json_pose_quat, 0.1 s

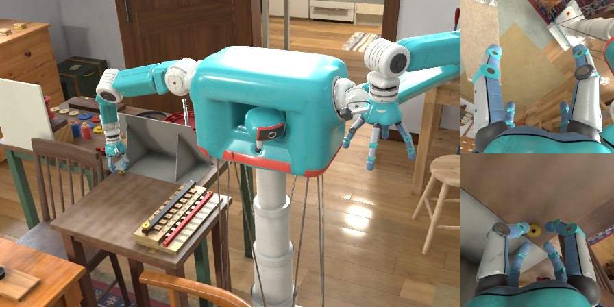R -109 -735 40, -1 0 -100, 1 -100 0, 37, tips 0 -25 123, 26 0 124, 0 25 123, -25 0 123. L 269 379 559, 0 0 -100, 1 -100 0, 126, tips 0 73 123, 73 0 123, 0 -73 123, -73 0 123. Base. Camera 1318 573 1162, -76 -41 -50, -45 89 -6
{"right": {"position": [-0.109, -0.735, 0.040], "rotation": [0.001, -1.000, -0.006, 0.003], "gripper": 0.037, "thumb": [0.000, -0.025, 0.123], "index": [0.026, 0.000, 0.124], "middle": [0.000, 0.025, 0.123], "ring": [-0.025, 0.000, 0.123]}, "left": {"position": [0.269, 0.379, 0.559], "rotation": [0.002, -1.000, -0.003, -0.002], "gripper": 0.126, "thumb": [0.000, 0.073, 0.123], "index": [0.073, 0.000, 0.123], "middle": [0.000, -0.073, 0.123], "ring": [-0.073, 0.000, 0.123]}, "base": [0.000, 0.000, 0.000]}

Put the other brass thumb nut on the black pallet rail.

{"right": {"position": [-0.110, -0.734, 0.037], "index": [0.024, 0.000, 0.123]}}
